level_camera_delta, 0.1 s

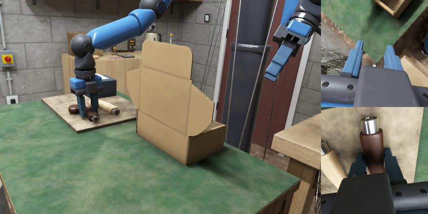R -230 326 843, 4 100 3, -77 6 -64, 35. L 289 118 642, -47 86 -22, 35 41 84, 40. Base. Camera 1179, 2 33 94, 100 -6 0

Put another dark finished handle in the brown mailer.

R500501500500500500488 L500500500 B500500500
